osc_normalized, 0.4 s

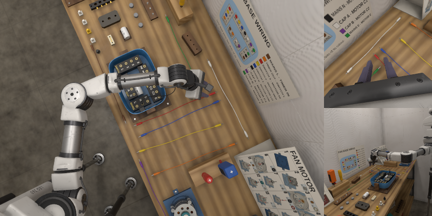R 863 -171 967, 26 -56 -79, -91 -42 0, 33. Base. Camera 621 -109 1943, 8 5 -100, 58 -82 0

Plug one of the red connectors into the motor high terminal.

[0.122, -0.123, -0.382, -0.244, -0.120, 0.130, 0.41, 0.000, 0.000, 0.000]
